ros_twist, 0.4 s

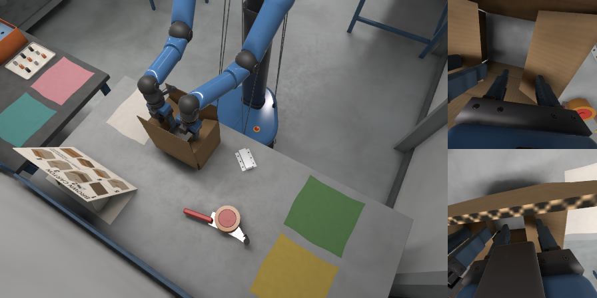R 639 -37 193, 6 15 -99, 2 -99 -15, 57. L 637 77 194, 6 -15 -99, -2 99 -16, 56. Base. Camera 1016 551 1239, -34 -27 -90, -53 85 -5

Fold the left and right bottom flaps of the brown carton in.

right_twist: {linear: {x: 0.000, y: 0.003, z: 0.013}, angular: {x: 0.05, y: -0.01, z: 0.00}}
right_gripper: {position: 0.056}
left_twist: {linear: {x: 0.001, y: -0.004, z: 0.012}, angular: {x: -0.04, y: -0.02, z: 0.00}}
left_gripper: {position: 0.056}
cmd_vel: {linear: {x: 0.000, y: 0.000}, angular: {z: 0.000}}
